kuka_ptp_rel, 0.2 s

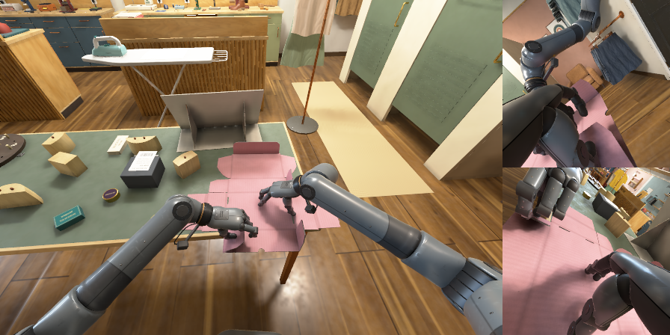R joints 30 43 -47 104 66 -54 -23, 530 -68 17, 0 4 -100, 36 93 4, 96, tips 17 -15 120, 29 106 123, 6 106 125, -13 40 66. L joints 1 35 -25 119 80 -62 -56, 408 40 34, 3 -40 -92, -6 91 -40, 25, tips 18 -18 107, 27 -75 109, 6 -44 75, -13 -40 67. Torso joints 670. Base. Head 3 46. Camera 126 3 627, 70 4 -71, 5 -100 0

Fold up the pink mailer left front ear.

R: PTP_REL {A1 0.05, A2 -0.05, A3 -0.03, A4 -0.09, A5 0.01, A6 0.00, A7 -0.01}
R: SET_thumb({thumb_x -0.1, thumb_y 1.1, thumb_z 1.4})
L: PTP_REL {A1 0.98, A2 -0.93, A3 -2.18, A4 -1.82, A5 -2.25, A6 0.75, A7 0.40}
L: GRIP(25.1)
L: SET_thumb({thumb_x -0.9, thumb_y -0.2, thumb_z 0.2})
